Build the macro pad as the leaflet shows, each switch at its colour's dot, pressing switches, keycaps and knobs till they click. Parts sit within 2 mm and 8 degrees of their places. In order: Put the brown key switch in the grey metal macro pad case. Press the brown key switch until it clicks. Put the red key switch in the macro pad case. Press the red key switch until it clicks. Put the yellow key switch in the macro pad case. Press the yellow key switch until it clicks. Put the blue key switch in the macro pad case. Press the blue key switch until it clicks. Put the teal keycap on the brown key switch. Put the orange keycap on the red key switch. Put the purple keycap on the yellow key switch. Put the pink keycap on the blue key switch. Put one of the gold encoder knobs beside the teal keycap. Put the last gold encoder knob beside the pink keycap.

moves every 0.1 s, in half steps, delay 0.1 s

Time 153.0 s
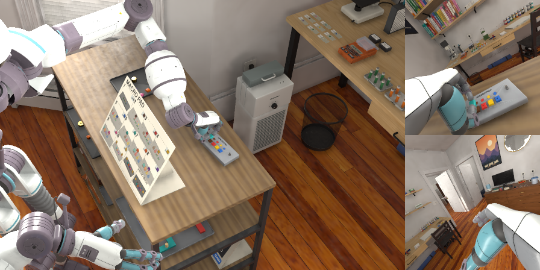C549 R467797417561558554569496427119t521486652i530630654m506630655e321827375 L520914606510599509425514435004t524461634i527428636m509445581e445810674

L500506500
hold
hold
hold
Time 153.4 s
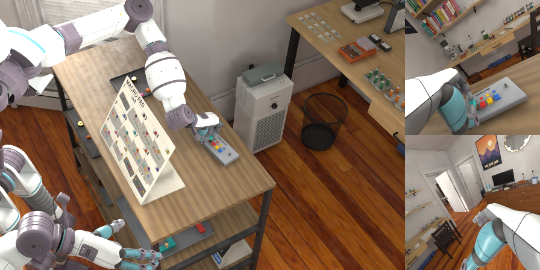C549 R467797417561558554569496427119t521486652i530630654m506630655e321827375 L520915606511599509425514435004t524461634i527428636m509445581e445811673

hold
L499502502500496500500
L500504500500494500500
L500506500500494500500
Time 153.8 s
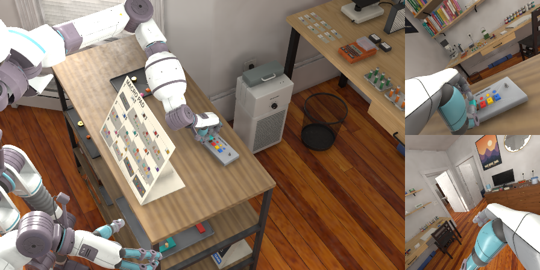C549 R467797417561558554569496427119t521486652i530630654m506630655e321827375 L520915606511599509426514434004t524461634i527428636m509445581e445811673

L500504500500494500500
L500506500
L500506500
L500508500
